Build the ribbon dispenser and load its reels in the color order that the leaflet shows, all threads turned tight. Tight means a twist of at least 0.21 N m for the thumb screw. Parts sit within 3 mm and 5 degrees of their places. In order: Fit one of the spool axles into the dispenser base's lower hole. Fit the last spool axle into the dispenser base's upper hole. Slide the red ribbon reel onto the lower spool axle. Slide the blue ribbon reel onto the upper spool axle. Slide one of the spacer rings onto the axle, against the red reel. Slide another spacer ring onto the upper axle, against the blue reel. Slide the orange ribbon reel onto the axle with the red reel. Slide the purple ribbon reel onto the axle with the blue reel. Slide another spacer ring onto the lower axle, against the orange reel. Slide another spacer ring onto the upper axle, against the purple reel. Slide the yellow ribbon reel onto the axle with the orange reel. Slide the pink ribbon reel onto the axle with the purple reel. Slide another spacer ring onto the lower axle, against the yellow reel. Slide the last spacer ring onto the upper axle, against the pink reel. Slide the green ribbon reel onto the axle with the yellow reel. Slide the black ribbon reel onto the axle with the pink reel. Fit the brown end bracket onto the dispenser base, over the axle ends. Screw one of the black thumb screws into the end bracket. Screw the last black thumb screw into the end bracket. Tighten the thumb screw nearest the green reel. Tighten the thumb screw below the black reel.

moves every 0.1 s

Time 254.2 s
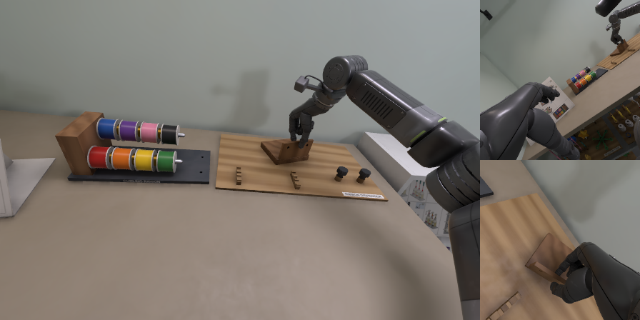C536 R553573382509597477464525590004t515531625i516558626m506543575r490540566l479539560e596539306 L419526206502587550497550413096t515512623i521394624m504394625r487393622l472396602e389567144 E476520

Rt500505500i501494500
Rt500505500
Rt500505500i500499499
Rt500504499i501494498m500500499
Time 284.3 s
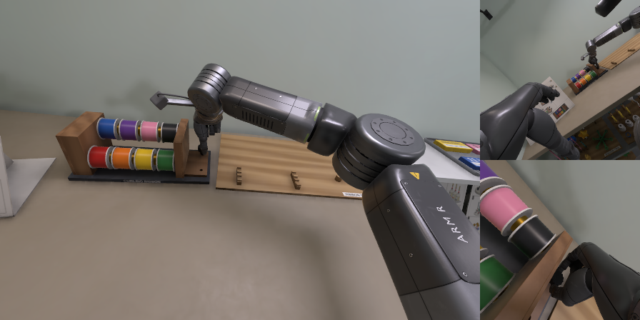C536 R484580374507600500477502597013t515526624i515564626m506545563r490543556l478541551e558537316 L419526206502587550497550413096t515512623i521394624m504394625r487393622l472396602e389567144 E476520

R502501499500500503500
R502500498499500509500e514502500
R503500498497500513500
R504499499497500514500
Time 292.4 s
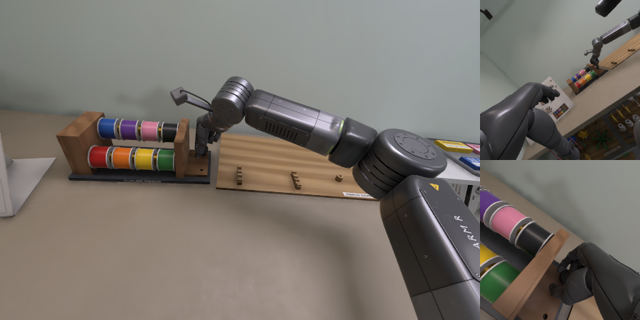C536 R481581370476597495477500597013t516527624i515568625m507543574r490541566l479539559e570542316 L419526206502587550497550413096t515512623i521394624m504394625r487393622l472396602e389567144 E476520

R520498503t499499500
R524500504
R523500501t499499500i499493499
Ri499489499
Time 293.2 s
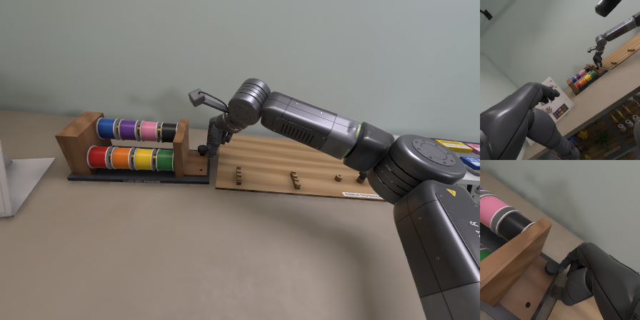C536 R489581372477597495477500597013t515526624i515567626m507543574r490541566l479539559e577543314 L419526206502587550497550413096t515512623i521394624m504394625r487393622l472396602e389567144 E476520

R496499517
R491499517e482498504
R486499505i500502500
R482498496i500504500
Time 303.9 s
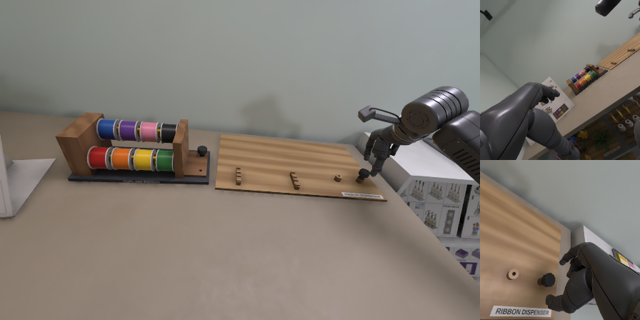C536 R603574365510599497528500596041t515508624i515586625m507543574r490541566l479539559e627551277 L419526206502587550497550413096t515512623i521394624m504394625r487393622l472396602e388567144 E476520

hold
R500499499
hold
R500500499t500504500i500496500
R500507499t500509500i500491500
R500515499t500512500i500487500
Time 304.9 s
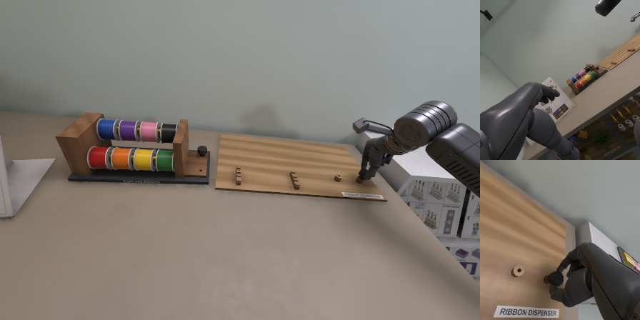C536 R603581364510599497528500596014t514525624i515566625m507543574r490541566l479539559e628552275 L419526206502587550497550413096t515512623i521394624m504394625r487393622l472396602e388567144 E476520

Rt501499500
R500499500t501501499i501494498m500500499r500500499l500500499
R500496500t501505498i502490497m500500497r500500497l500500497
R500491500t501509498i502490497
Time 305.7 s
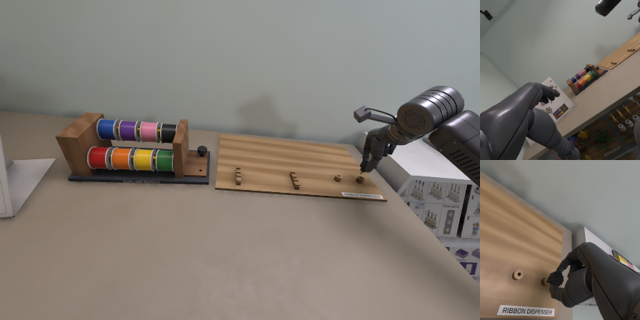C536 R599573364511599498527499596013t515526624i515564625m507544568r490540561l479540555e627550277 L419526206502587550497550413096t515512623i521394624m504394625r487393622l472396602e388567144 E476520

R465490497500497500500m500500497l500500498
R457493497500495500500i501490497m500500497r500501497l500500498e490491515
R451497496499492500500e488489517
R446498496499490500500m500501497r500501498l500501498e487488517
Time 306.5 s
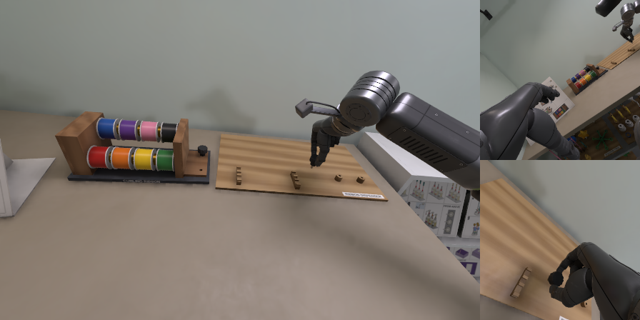C536 R558571361511599500502500600013t515526624i515564625m507545563r490542556l478541551e616543290 L419526206502587550497550413096t515512623i521394624m504394625r487393622l472396602e389567144 E476520

R446502495500488500500
R446503495500487500500
R446503496500487500500e474490520
R446503495500487501500e471488519
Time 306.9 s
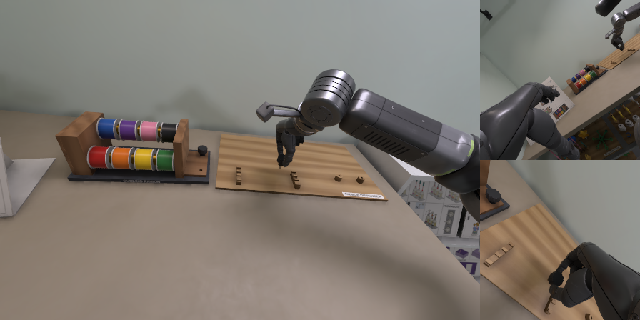C536 R538573360511599501486500599013t515526624i515564625m507545563r490542556l478541551e606539299 L419526206502587550497550413096t515512623i521394624m504394625r487393622l472396602e389567144 E476520

R446502495500487501500
R446502495500487500500
R446502496500488500500
R447503496500488501500
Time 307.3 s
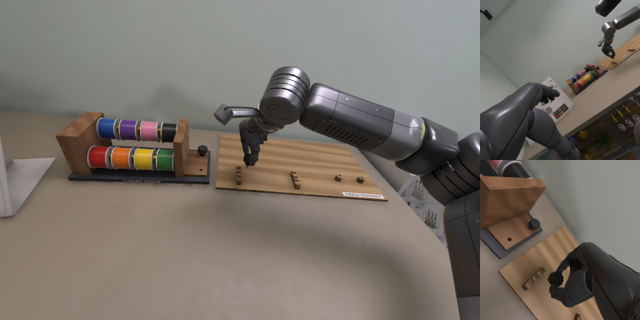C536 R513574358511599503466501594013t515526624i515564625m507545563r490542556l478541551e593536307 L419526206502587550497550413096t515512623i521394624m504394625r487393622l472396602e389567144 E476520

R447503495500489501500e465495514
R450502495501491501500
R456501496501494500500
R462502497500496500500
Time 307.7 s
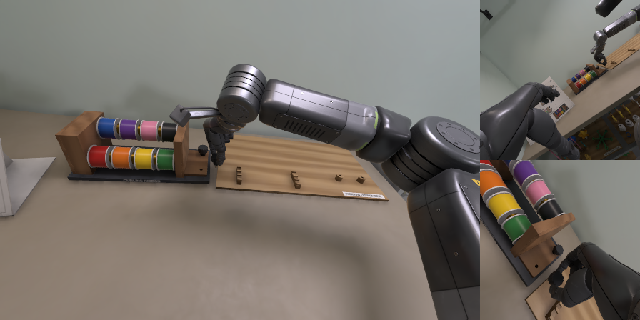C536 R493575357510599505455501590013t515526624i515564625m507545563r490542556l478541551e578534313 L419526206502587550497550413096t515512623i521394624m504394625r487393622l472396602e389567144 E476520

R471501497500498501500
R480500498
R490499499
hold
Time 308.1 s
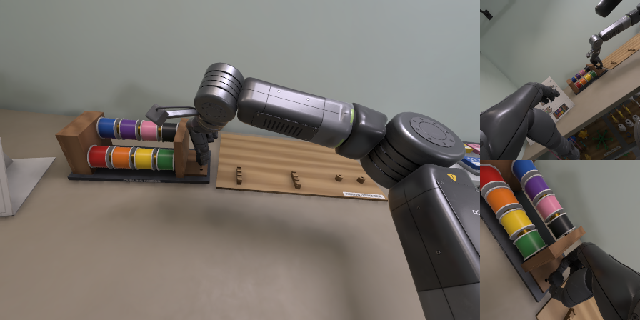C536 R485576356510599505454500589013t515526624i515564625m507545563r490542556l478541551e569534314 L419526206502587550497550413096t515512623i521394624m504394625r487393622l472396602e389566144 E476520

hold
hold
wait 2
R502499499
R503499499
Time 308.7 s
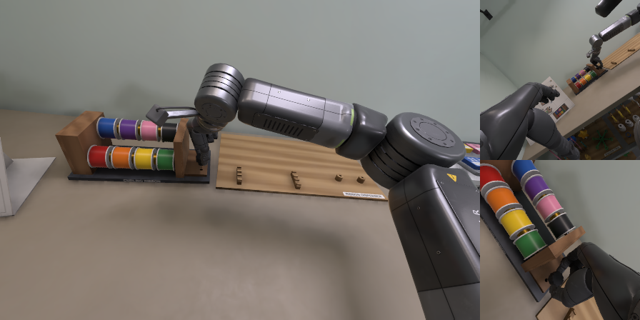C536 R485576356509599505454500589013t515526624i515564625m507545563r490542556l478541551e569534314 L419526206502587550497550413096t515512623i521394624m504394625r487393622l472396602e389567144 E476520

hold
hold
hold
R500500503495506499500
R500501505491513499500
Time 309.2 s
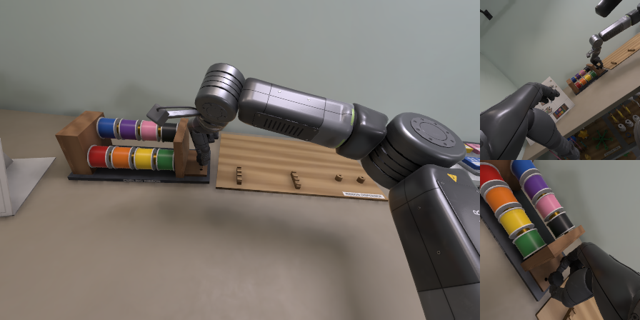C536 R485576356510599502457502590013t515526624i515564625m507545563r490542556l478541551e568534315 L419526206502587550497550413096t515512623i521394624m504394625r487393622l472396602e389567144 E476520

R500501504493517500500t500511498r500501499e482495501
R501501501498516500500e487495500
R502500500500510500500
R502502499
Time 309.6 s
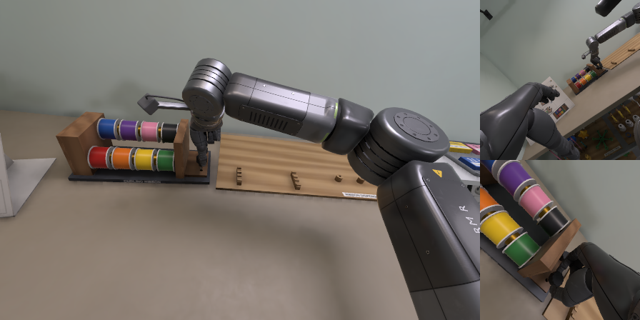C536 R485577357510599494476508597013t514526624i515564625m507545563r490543556l478541551e563534315 L419526206502587550497550413096t515512623i521394624m504394625r487393622l472396602e389567144 E476520

R501503500
R501503500
R501503500
R501503499
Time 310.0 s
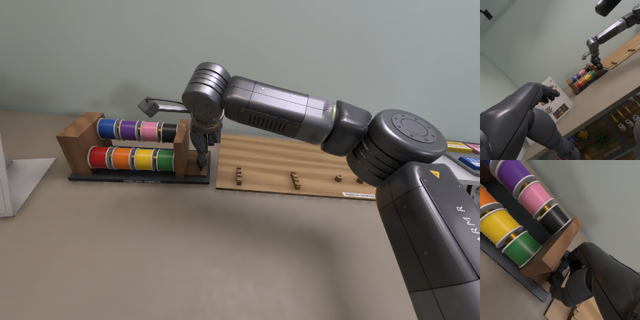C536 R485579358510599494477509597013t514526624i515564625m507545563r490543556l478541551e563534315 L419526206502587550497550413096t515512623i521394624m504394625r487393622l472396602e389567143 E476520

R501503499
R501503500
R501503500
R502502499500500501500
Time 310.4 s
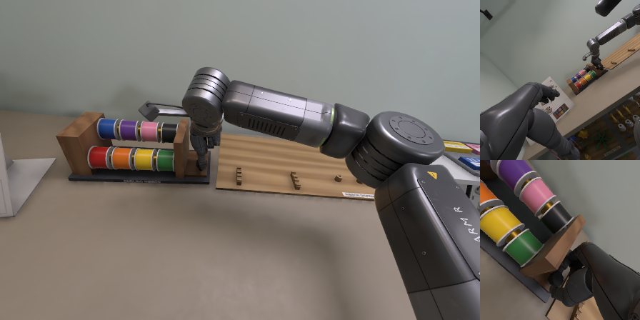C536 R485581357510599494476508597013t514526624i515564625m507545563r490543556l478541551e563535315 L419526206502587550497550413096t515512623i521394624m504394625r487393622l472396602e389567144 E476520

R503500499500501506500
R504500499500501512500
R505500499500501515500
R505500499501501516500e527508497
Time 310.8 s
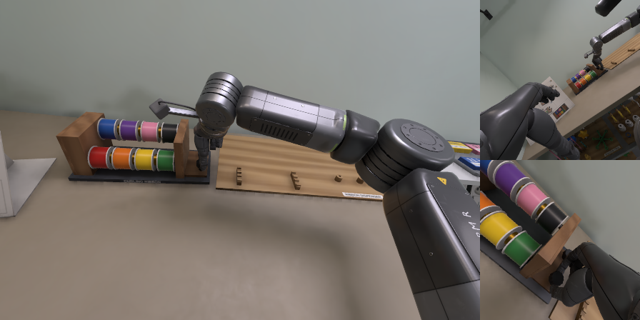C536 R485581357496600494477505597013t514526624i515564625m507545563r490543556l478541551e570538315 L419526206502587550497550413096t515512623i521394624m504394625r487393622l472396602e389567144 E476520

R505500498501501516500
R504500498500500515500
R503500499500500510500
R502500499
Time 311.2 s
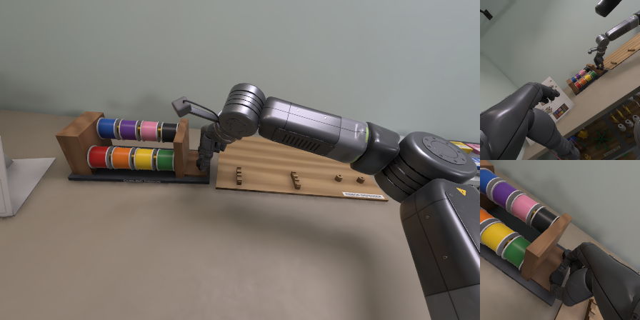C536 R486581357477597495477500597012t514527624i515565625m507545563r490543556l478541551e579541314 L419526206502587550497550413096t515512623i521394624m504394625r487393622l472396602e389567144 E476520

hold
hold
R508500507t500504499i501494499
R513500513499501500500t500499500i500499500
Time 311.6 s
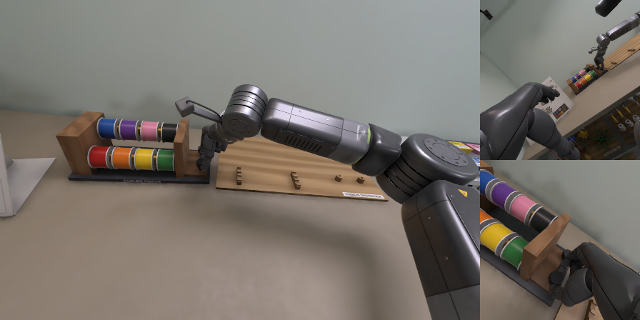C536 R487581358477597495477500597014t516525624i515562625m507545563r490543556l478541551e580542314 L419526206502587550497550413096t515512623i521394624m504394625r487393622l472396602e389567144 E476520

R506500509i500501500
R491499499
R481499495
R479499495
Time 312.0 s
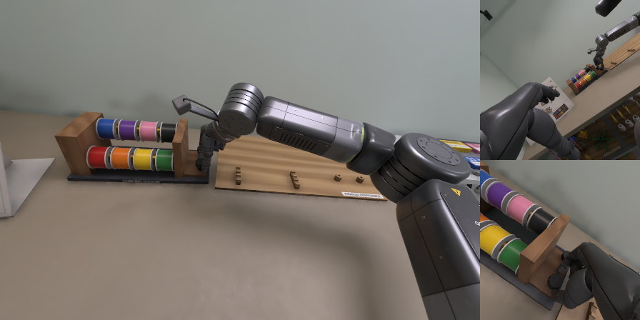C536 R484581359477597494478501597020t509520624i515565625m507545563r490543556l478541551e577542314 L419526206502587550497550413096t515512623i521394624m504394625r487393622l472396602e389567144 E476520

R487499488t507506500
R499499481t507509499
R512498487t503505499i500501500m500500502r500499502l500499502e514497496
R518498499t500501500i500502500m500499506r500498504l500499503e517498495
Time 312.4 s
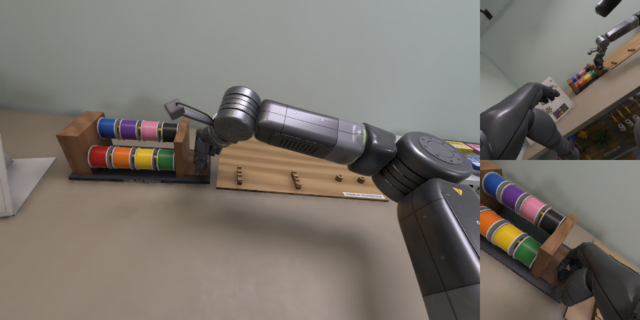C536 R484581354476597494477500597014t516528623i516570626m507544564r490542557l478541552e578541314 L419526206502587550497550413096t515512623i521394624m504394625r487393622l472396602e389567144 E476520

R523499504t499499501r500499503
R524499503i499495499r500500503l500500502
R514499511i499491499r500500502
R500499520t499500500i500492499l501500501
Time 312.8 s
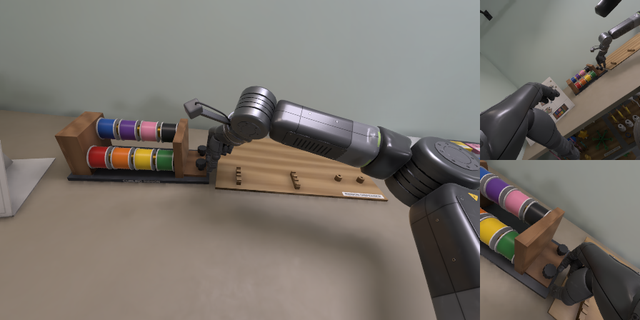C536 R490581358477597494478500598013t515527625i515567625m507543569r490541561l478540554e583542313 L419526206502587550497550413096t515512623i521394624m504394625r487393622l472396602e388567144 E476520

R489500513i500498500m500500502r500500502l501499503
R483500499i500501500
R480499494t502501500m499500502r500500502l501499503
R479499494t507502500m499500502r500500502l500500502
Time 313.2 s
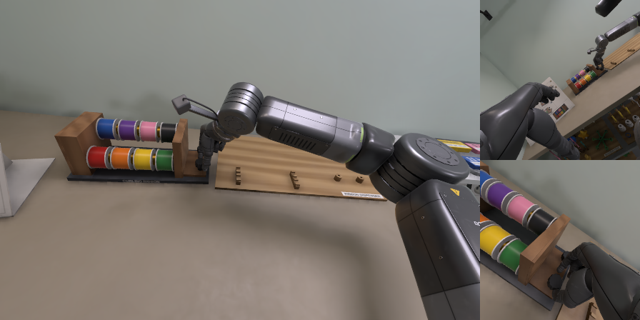C536 R483581359477597494477501597020t508520625i515567625m506543571r490541563l479539558e577542315 L419526206502587550497550413096t515512623i521394624m504394625r487393622l472396602e388567144 E476520

R487500487t510506500m500500502e493496501
R500500481t509509499m500500502r500499501e506496498
R512499487t502503500r500499501e514498496
R519499499t499500500m500500502
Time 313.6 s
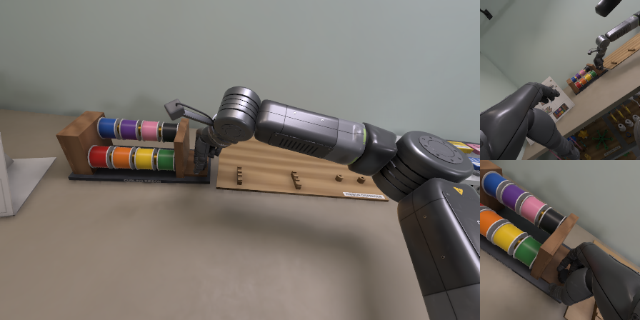C536 R484581354477597494477500597014t517527624i516570626m506543573r490540565l478539559e578541314 L419526206502587550497550413096t515512623i521394624m504394625r487393622l472396602e389567144 E476520

R523499504r500500501l501500501
R524500504t498499500r500500501
R514499511i500491499
R500498519i500493499
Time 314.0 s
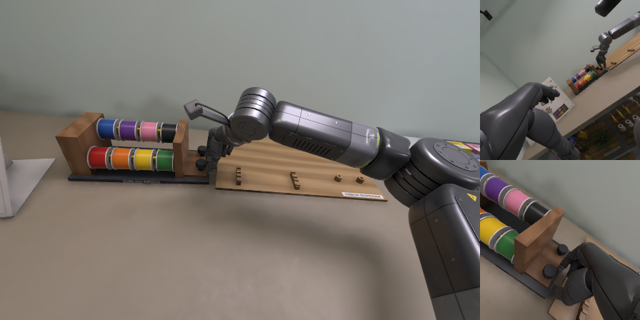C536 R490581358477597494478500597013t515527624i515567625m507543574r490540566l479539559e583543313 L419526206502587550497550413096t515512623i521394624m504394625r487393622l472396602e389567144 E476520

R488499512i500498500
R483500499i500501500
R481499495
R479500495t506502500e483496504
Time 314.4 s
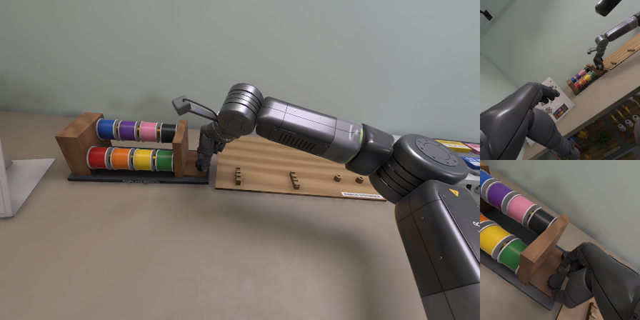C536 R483581359477597494477501597020t509519625i515567625m507543574r490540566l479539559e577543315 L419526206502587550497550413096t515512623i521394624m504394625r487393622l472396602e389567144 E476520

R487500487t509506500e493495501
R500499480t508509499
R513498486t502504500
R519499499t499501500
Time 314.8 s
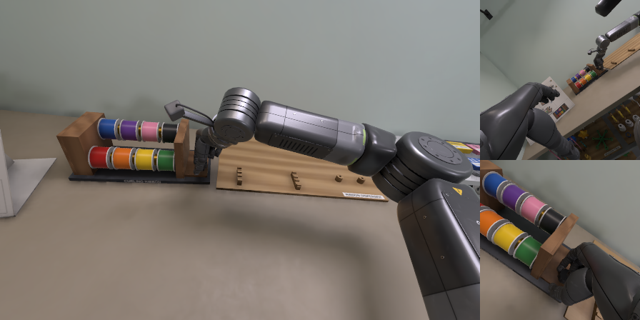C536 R483581353477597494477500597013t517527624i515569626m507543574r490540566l479539559e578541314 L419526206502587550497550413096t515512623i521394624m504394625r487393622l472396602e389567144 E476520

R523500505t498499500
R524500504i499494499
R514500511t499499500i500491499
R500499519i500492499
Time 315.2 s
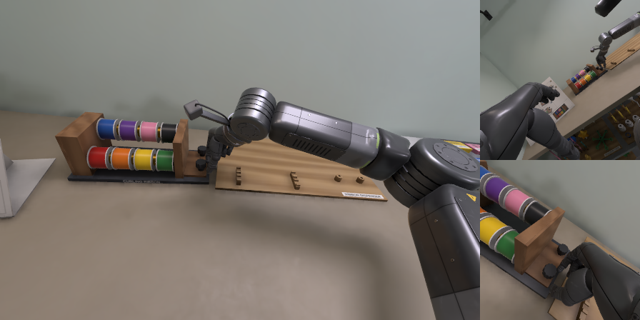C536 R490581358477597494478500597013t515526624i515566625m507543574r490540566l479539559e583543313 L419526206502587550497550413096t515512623i521394624m504394625r487393622l472396602e389567144 E476520

R488499513i500498500
R483499500i500501500e485496504
R481498495i500502500e484495504
R479499494t506503500e483496504
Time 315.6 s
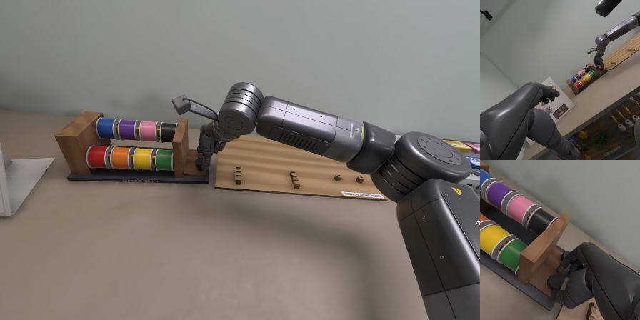C536 R484581359477597494477501597020t509519625i515566625m507543574r490540566l479539559e577541314 L419526206502587550497550413096t515512623i521394624m504394625r487393622l472396602e389567144 E476520

R487500487t509507500
R500499480t508510499
R513498486t502504499
R519498499t499500500
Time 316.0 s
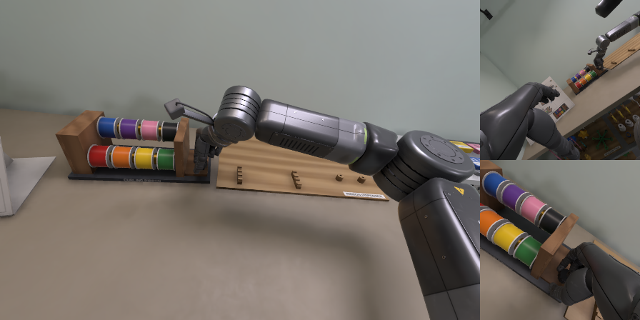C536 R484581353477597494477500597013t517528624i516571626m507543574r490540566l479539559e578541314 L419526206502587550497550413096t515512623i521394624m504394625r487393622l472396602e389566144 E476520

R523499505
R524500504t498498500i499494499
R514500510t499499500i500492499
R500499519i500493499
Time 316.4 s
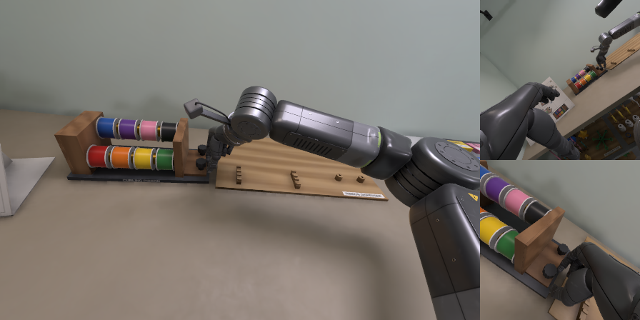C536 R490581358477597494478500598014t515526624i515567625m507543574r490540566l479539559e583542312 L419526206502587550497550413096t515512623i521394624m504394625r487393622l472396602e388566144 E476520

R488499513i500498500e485497504
R483500500i500501500e484496504
R481499495e483496504
R480500495t506503500
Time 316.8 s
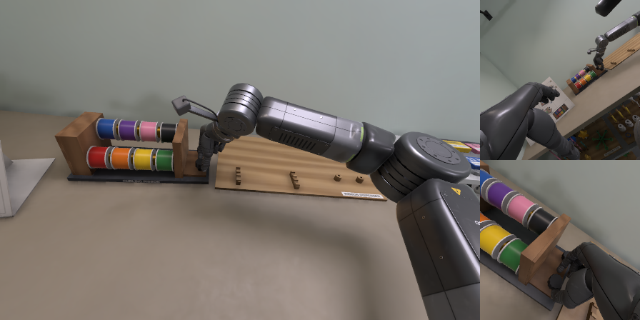C536 R483581359477597494477501597021t509519625i515567625m507543574r490540566l479539559e577542315 L419526206502587550497550413096t515512623i521394624m504394625r487393622l472396602e389567144 E476520

R487500487t508507500
R500500480t507510499
R512499487t502504500
R519498499t499500500
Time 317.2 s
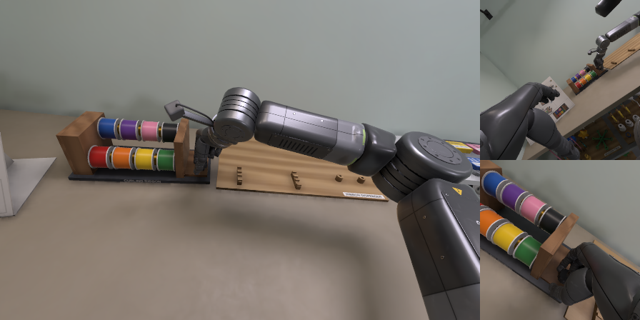C536 R484581354477597494477500597013t517528624i516570626m507543574r490540566l479539559e578541314 L419526206502587550497550413096t515512623i521394624m504394625r487393622l472396602e389567144 E476520

R523499504
R524499504i499495499
R513499511t499499500i500491499
R500499519i500492499e493499502
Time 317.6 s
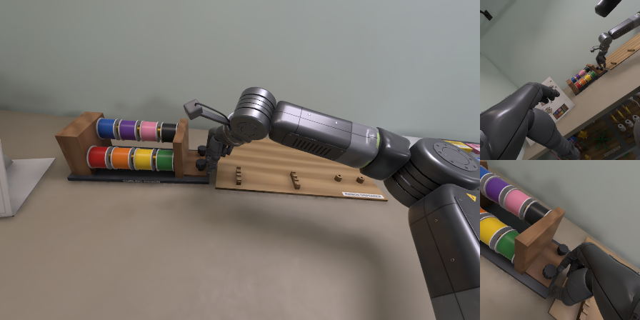C536 R490581358477597494478500597013t515526624i515567625m507543574r490540566l479539559e583543313 L419526206502587550497550413096t515512623i521394624m504394625r487393622l472396602e389567144 E476520

R489500513i500498500e486497504
R483499500i500501500
R480499494i500502500
R479500494t506503500
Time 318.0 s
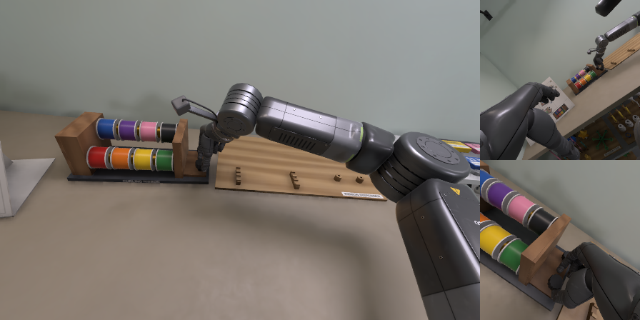C536 R483581359477597494477501597020t509519625i515567625m507543574r490540566l479539559e577542315 L419526206502587550497550413096t515512623i521394624m504394625r487393622l472396602e389567144 E476520

R488500487t509508500
R500499480t507510499
R513498487t502503500
R519498499t499500500
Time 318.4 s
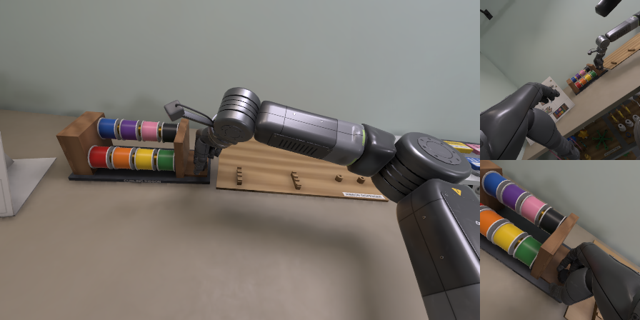C536 R484581354477597495477500597014t517528624i516570626m507543574r490540566l479539559e578542314 L419526206502587550497550413096t515512623i521394624m504394625r487393622l472396602e389567144 E476520

R523500505t498498500e517500495
R524500502e519499494
R516499498i500492499
Ri500492499
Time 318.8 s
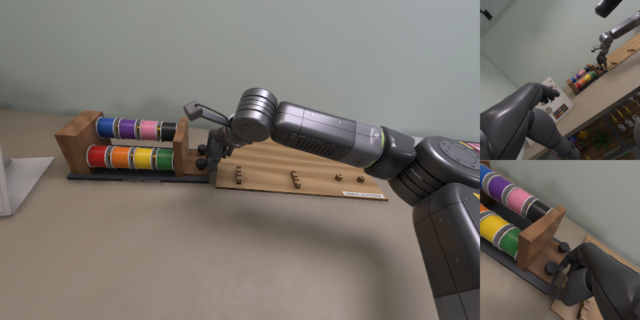C536 R491581354477597494478500597014t515526624i515568625m507543574r490540566l479539559e584541312 L419526206502587550497550413096t515512623i521394624m504394625r487393622l472396602e388566144 E476520

R501499499i500496499
hold
Ri500498500
Ri500499500
R500499499
hold
